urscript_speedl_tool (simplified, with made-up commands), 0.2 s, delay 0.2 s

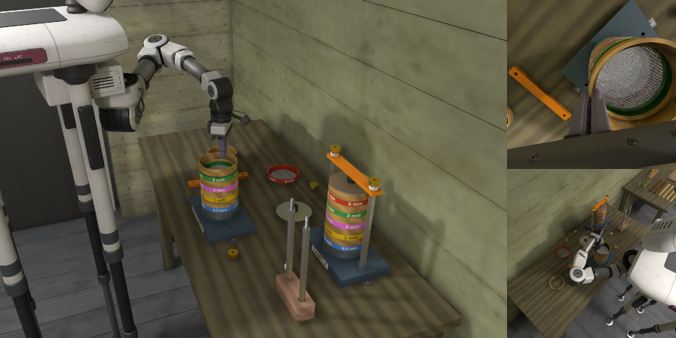R -102 698 1358, 0 100 -1, -16 -1 -99, 3. Base. Camera 1673, 0 49 87, 100 0 0

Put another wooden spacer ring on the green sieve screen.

speedl(in_tool([0.000, 0.000, 0.000, 0.00, 0.00, 0.00]), a=5)
rq_move(213)
set_base([0.000, 0.000, 0.00])
